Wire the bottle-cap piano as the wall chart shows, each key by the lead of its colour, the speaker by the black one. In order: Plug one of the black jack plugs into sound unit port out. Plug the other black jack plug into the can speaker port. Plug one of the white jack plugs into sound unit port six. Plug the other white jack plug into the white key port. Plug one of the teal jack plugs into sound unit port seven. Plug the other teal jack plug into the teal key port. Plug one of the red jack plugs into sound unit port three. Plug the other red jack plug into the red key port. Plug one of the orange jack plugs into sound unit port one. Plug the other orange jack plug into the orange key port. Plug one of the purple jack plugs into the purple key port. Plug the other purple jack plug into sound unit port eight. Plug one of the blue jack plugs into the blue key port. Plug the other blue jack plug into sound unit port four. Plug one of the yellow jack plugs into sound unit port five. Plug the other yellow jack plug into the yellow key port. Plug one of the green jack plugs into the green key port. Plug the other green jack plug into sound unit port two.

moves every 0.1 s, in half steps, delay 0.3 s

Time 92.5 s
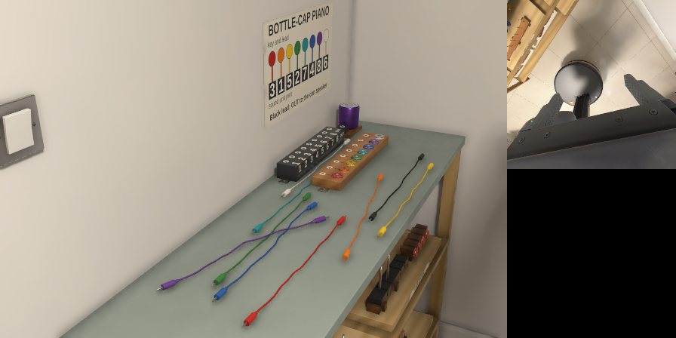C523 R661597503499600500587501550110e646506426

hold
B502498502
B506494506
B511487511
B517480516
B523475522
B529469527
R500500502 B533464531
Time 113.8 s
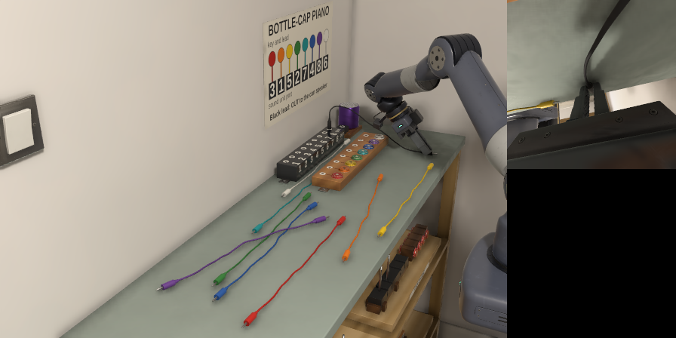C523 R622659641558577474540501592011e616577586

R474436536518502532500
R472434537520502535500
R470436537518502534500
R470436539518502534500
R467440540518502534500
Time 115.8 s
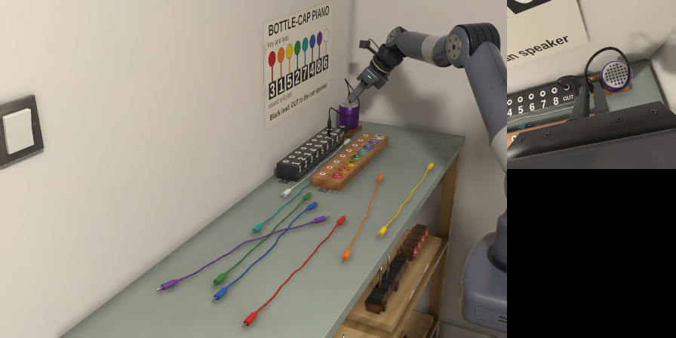C523 R570632683444577532549499587011e625571584

R496534499
R498512498
hold
hold
hold
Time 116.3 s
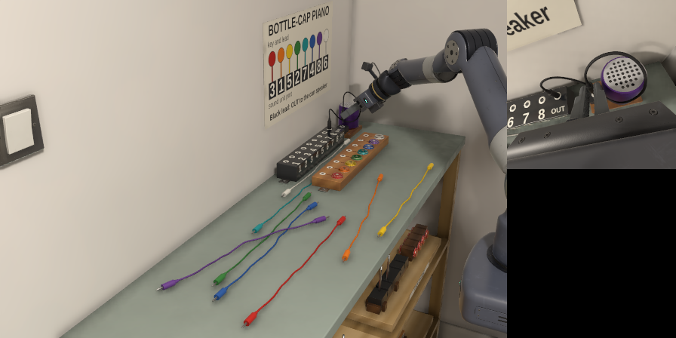C523 R567645686434565539550500586011e626575587

R502504498
R502508498
R502512498
R500514498
R500520498
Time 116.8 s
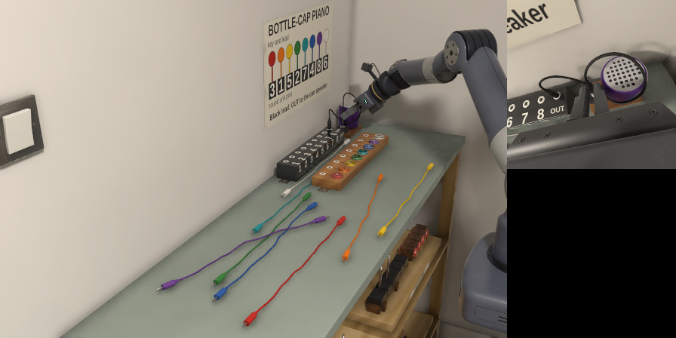C523 R567646686434565538550500586011e625575587

R500526498
R503532496
R503530496
R503528496
R500520498
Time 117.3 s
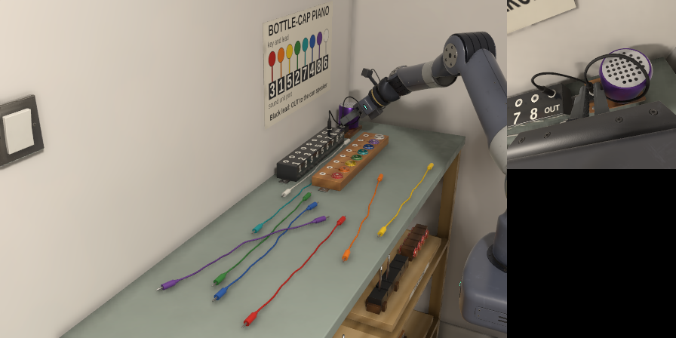C523 R567650686434564539550500586011e625577589

R501508496
R501498496
hold
R503496496
hold
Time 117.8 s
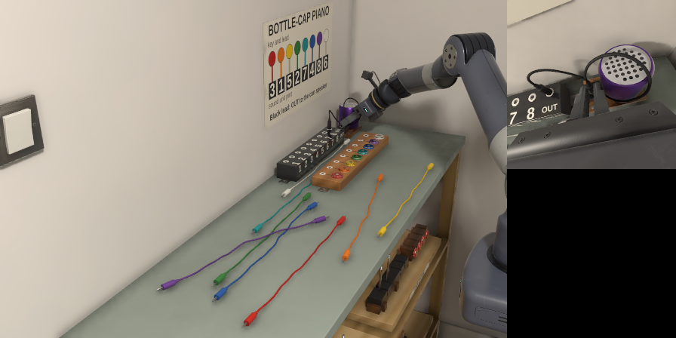C523 R567651686434564539551500586011e625577589

hold
R503496496500498500510
R503496496500498500506
hold
hold
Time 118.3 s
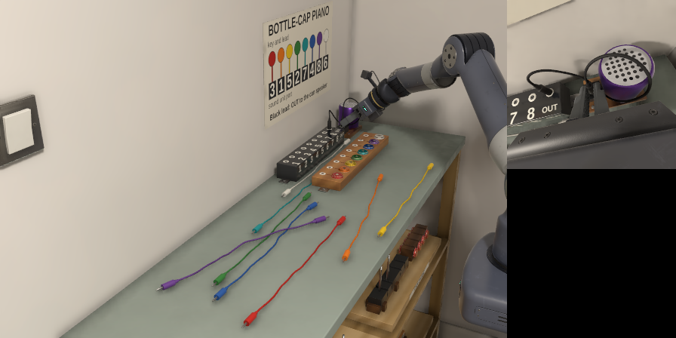C523 R567651686434565538550500586011e625577589

hold
hold
R519472487
R538444475500500500504
R547424469500496498500
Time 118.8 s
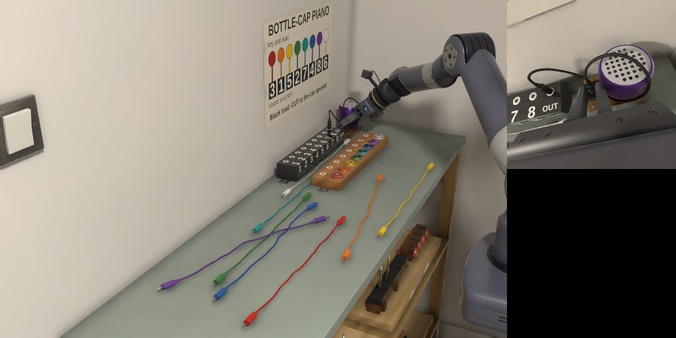C523 R567651686434565538550500587017e625577589

R547424469501488496500
R555430462501480494500
R564440454502476490500
R566456444502470488500
R560472435502466488500
